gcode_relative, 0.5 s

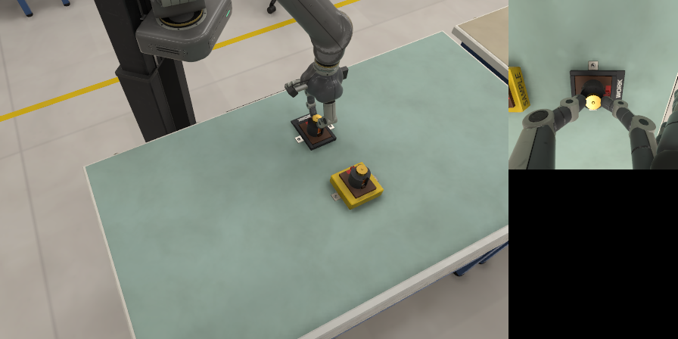R 507 -144 79, 0 0 -100, -65 76 0, 23, tips 0 -24 177, 30 125 157, 0 22 180, -30 124 157. Base. Camera 573 -876 912, -18 51 -84, 95 30 -3

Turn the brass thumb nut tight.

G91 G1 X0.0 Y-0.1 Z-1.0 A0.0 B0.0 C-14.7 S4.3
M100 (thumb) 0.0 18.1 -8.7
M100 (index) 0.0 -13.0 10.2
M100 (middle) 0.0 -26.8 -14.8
M100 (ring) 0.0 -13.8 10.5
